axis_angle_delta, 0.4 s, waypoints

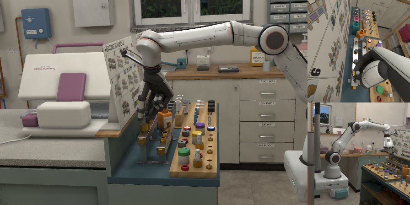R 732 36 1038, 33 22 -92, -37 -87 -34, 14, tips 22 49 176, 34 82 178, 9 86 178, -15 61 80, -31 59 72. Base. Camera 450 1349 1435, 17 -95 -25, -98 -17 -5

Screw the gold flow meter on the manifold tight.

position: 0.1 -0.2 0.2; rotation: 0.00 0.00 1.00 40.9; gripper: 1.3; thumb: 0.0 0.1 0.0; index: 0.0 -0.1 -0.1; middle: 0.0 -0.1 0.0; ring: 0.1 0.0 0.0; little: 0.0 0.0 0.0
base: 0.0 0.0 0.0
